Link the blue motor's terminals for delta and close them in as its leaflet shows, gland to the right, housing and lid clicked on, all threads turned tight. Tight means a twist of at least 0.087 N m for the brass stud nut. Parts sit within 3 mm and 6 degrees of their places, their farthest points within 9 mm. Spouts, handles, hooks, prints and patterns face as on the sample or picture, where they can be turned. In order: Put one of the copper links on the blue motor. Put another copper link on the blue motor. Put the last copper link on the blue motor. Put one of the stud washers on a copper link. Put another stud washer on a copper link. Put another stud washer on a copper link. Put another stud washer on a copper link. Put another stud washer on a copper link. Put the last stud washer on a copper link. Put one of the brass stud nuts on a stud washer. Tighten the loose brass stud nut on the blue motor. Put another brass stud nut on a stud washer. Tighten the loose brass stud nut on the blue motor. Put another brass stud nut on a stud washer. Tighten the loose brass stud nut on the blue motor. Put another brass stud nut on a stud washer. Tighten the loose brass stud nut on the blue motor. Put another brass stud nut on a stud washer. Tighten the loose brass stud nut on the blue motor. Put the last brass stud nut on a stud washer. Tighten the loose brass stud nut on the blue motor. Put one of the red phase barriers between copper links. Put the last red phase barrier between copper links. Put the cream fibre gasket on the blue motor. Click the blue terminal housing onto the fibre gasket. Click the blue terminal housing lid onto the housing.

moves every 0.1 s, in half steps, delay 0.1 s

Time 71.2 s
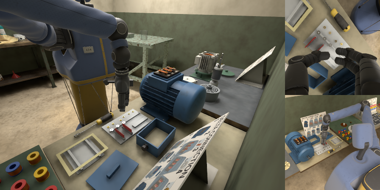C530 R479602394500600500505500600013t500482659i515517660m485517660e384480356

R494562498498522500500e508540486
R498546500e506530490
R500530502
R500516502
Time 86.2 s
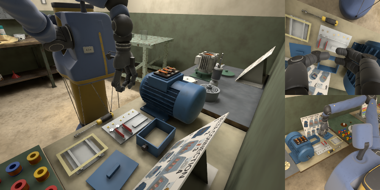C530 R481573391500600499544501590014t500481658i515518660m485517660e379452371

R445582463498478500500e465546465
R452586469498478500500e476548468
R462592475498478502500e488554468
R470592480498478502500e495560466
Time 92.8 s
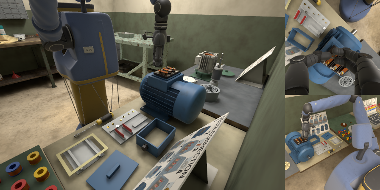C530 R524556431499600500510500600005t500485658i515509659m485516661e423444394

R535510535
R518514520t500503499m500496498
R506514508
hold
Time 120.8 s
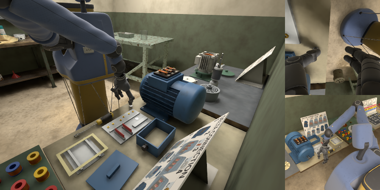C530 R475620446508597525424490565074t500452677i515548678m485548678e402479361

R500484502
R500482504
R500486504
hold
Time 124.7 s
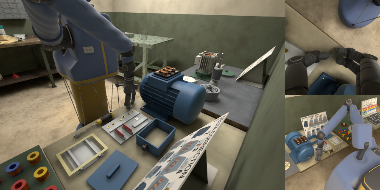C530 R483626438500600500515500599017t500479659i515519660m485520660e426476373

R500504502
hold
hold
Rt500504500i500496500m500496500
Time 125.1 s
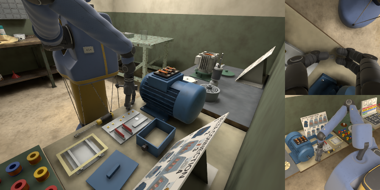C530 R483627438500600500515500599017t500479659i515519660m485519660e426476373

Rt500505500i500495500m500495500
Ri500495500
Rt500504500i500495500m500495500
R500500502t500503500i500495500m500495500
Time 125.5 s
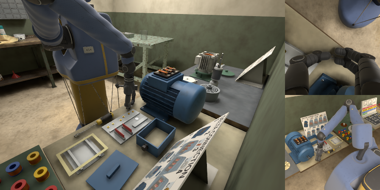C530 R483627438500600500515500599008t500484659i515514660m485515660e426476373

Rt500498500i500495500m500499500
R500500502i500495500m500500499
Rt500501499i500500499m500498499
Rt500504499i500500499m500497499
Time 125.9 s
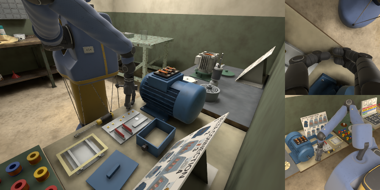C530 R483627438500600500515500599005t500484659i515509659m485515660e426476373

Rt500504499
hold
Rm500496498
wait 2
R500492502
R500482502
R498468502
R496454500
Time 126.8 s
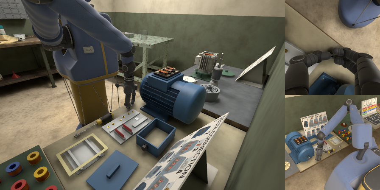C530 R483625438500600500515500599005t500484659i515509659m485515660e424474373

R496436498500494500500e466454506
R496420496500488500500e456440511
R500404494500480502500e448434515
R506396492500474502500e446434519
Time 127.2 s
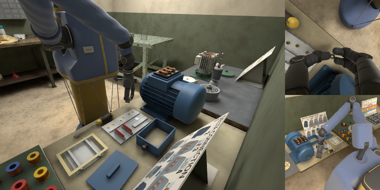C530 R482611437500600500509500600005t500484659i515509659m485515660e415462376

R518390490500472500500e448434523
R528392488500472500500e456438527
R540396487500472502500e470446530
R550402487500472502500e483452534
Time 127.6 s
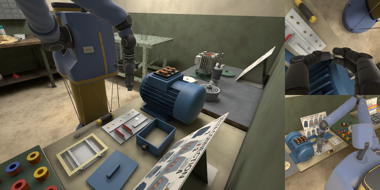C530 R485590434500600500491500600005t500484659i515509659m485515660e407450380

R562410487500472500500e497458536
R572416485500472500500e511462540
R580424483500472500500
R586434483498472500500
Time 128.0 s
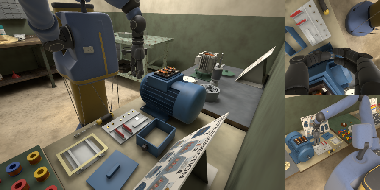C530 R498571431500600500470500595005t500484659i515509659m485515660e406440388

R594444485498472500500
R598454487498474498500e557486549
R590468487500478498500e557494545
R578480487500484498500
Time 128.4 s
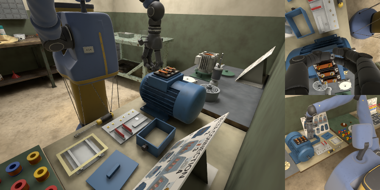C530 R517559427499600500451499587005t500484659i515509659m485515660e416436399

R562496491498492498500
R546506493
R524514498
R508514502
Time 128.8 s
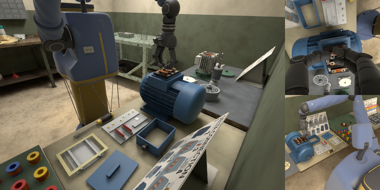C530 R531557424499600500444499583005t500484659i515509659m485515660e426437405

hold
hold
hold
hold
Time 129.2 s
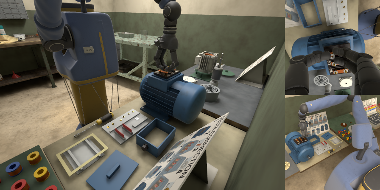C530 R532559424500600500444500583005t500484659i515509659m485515660e427438405

R500502504
R500506504
hold
R500502502
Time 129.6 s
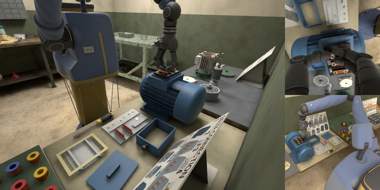C530 R533560424500600500444500583005t500484659i515509659m485515660e427439404

hold
hold
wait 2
R502502504
R502504504
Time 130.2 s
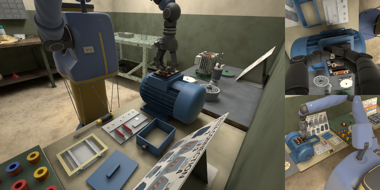C530 R532560424500600500444500583005t500484659i515509659m485515660e427439404

R500506502
R500506502
R500506504
R500504504
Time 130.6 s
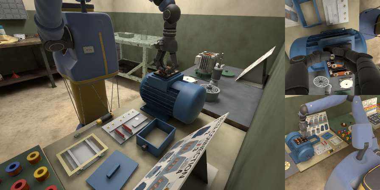C530 R533562424500600500444500583005t500484659i515509659m485515660e428440403

hold
R500498502
hold
hold
R500498504
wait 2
Rm500497499
Rt500501500m500499500
Rt500499500i500501500m500501500
Rt500498500i500502500m500502500
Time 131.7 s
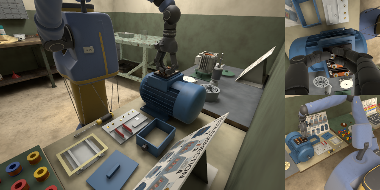C530 R533562424500600500444500583005t500484659i515509659m485515660e428440403

Rt500496500i500504500m500504500
Rt500495500i500509501m500504500
hold
Rt500497500
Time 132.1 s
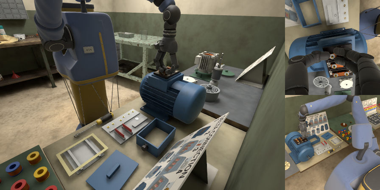C530 R533563424500600500444500583012t500481659i515513659m485518660e428440403

Rt500499500
Rt500501500
Rt500501500
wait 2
R500490502
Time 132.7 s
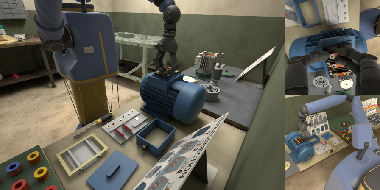C530 R533563424500600500444500583017t500479659i515519660m485519660e428440403

R498482502
R488476498
R476476492500498500500t500496500i500504500m500504500
R458486483498494502500t500488500i500513500m500512500
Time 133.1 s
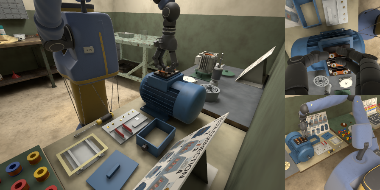C530 R531559424500600500444500583017t500479659i515519660m485519660e426439403

R440502475496486506500t500483504i500521508m500520508
R426520469496478510500t500481513i500525518m500524518e468486492
R419534465494472512500t500481517i500518516m500518516
R420546467494468514500m500510509
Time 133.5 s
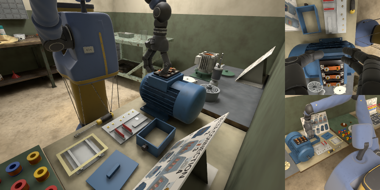C530 R515562416495600496432499574066t500457670i515546676m485545676e417434401

R422554469494468514500
R430562471494468514500e506504500
R436570473494468516500e518508504
R444578479496468516500e530534482
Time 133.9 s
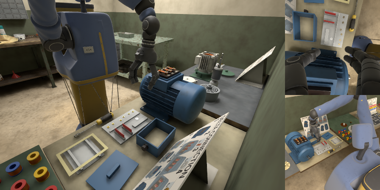C530 R501574410487599491418495557075t500450677i515547678m485548678e415434400

R452584483496468516500e537556463
R462592485496468516500e547572455
R472592490498470516500e553578461
R480584496498476514500e554566477
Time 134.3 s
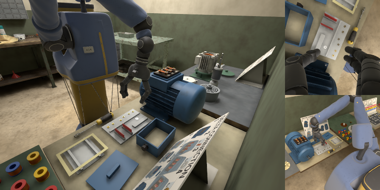C530 R490596405477596485408484534074t500451677i515547678m485548678e424448392

R488574500498484510500e546566477
R494558502498490506500e531570466
R496544500e518558468
R498530500e512532484
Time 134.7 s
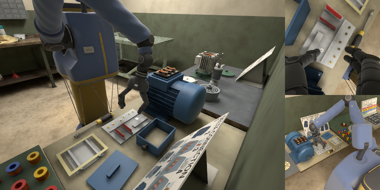C530 R488609404474595482406479526074t500451677i515547678m485548678e431461386

R500518502
hold
hold
R500498502
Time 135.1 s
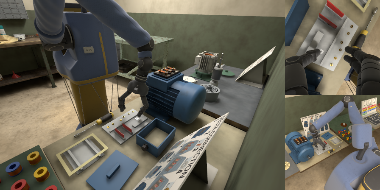C530 R488612404474595482406479527074t500451677i515547678m485548678e432463386

hold
hold
R494500504
R488502506
R484508508
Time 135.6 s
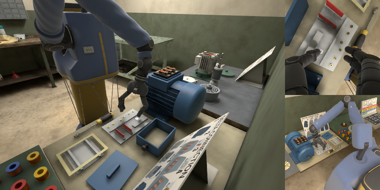C530 R488613405474595482406479527074t500451677i515547678m485548678e432463385

R484512508
R488514506
R492514504
R496510502
